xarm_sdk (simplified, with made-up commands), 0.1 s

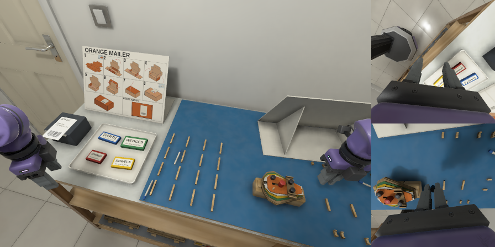R 420 -406 107, 0 -1 -100, -1 -100 1, 13. L 358 399 146, 0 0 -100, 93 37 0, 50. Base. Camera 131 5 623, 69 4 -72, 6 -100 0
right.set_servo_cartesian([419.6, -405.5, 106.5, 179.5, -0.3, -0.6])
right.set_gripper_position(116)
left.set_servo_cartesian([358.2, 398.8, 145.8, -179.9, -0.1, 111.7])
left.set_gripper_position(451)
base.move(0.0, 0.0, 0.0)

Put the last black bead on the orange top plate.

right.set_servo_cartesian([406.8, -335.9, 117.5, 179.9, 0.0, 10.1])
right.set_gripper_position(0)
left.set_servo_cartesian([357.9, 398.9, 145.9, -179.9, 0.0, 111.7])
